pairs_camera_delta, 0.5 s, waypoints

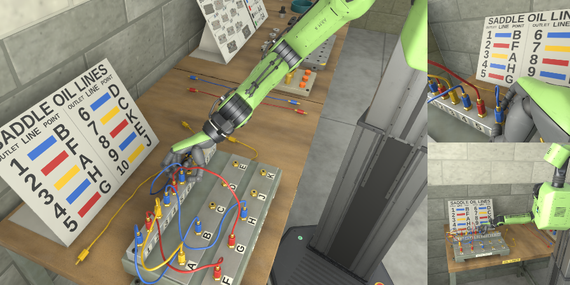R -80 99 824, -14 99 9, -98 -16 16, 15, tips 17 26 106, 17 68 108, 6 43 72, -10 40 64. Base. Camera 706, 3 -76 -65

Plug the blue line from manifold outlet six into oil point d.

position x=+92 y=-108 z=+88 rotation rx=+12.2 ry=+10.0 rz=-2.2 grip=-1 thumb thumb_x=+0 thumb_y=+0 thumb_z=+0 index index_x=+0 index_y=+0 index_z=+0 middle middle_x=+0 middle_y=+0 middle_z=+1 ring ring_x=+0 ring_y=+0 ring_z=+2 | base forward=+0 left=+0 turn_left=+0.0
